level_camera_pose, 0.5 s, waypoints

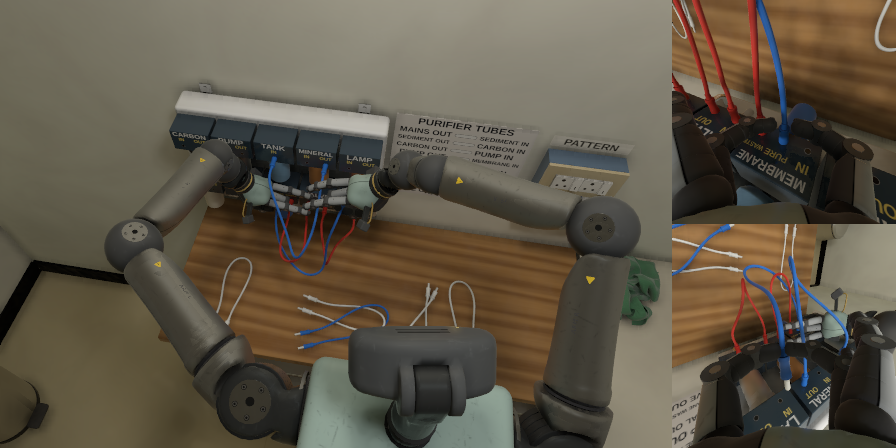R 21 939 674, -55 81 17, -82 -57 5, 2, tips 0 -12 129, 23 78 145, 0 8 130, -23 78 145. L -141 1109 798, 45 88 11, -88 43 20, 14, tips 0 17 129, 23 -102 130, 0 -15 130, -23 -102 130. Base. Camera 1329, 1 83 56, 100 -2 0
R505735419445581517418443505002t500500500i500500500m500500500r500500500 L465777450545588511412543520014t500500500i500500500m500500500r500500500 B500500500

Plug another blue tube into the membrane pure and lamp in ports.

R505735419445581517418443505000t500509494m500485490r500501500 L459770447545588511412542521018t500502500i500499500m500498500r500499499
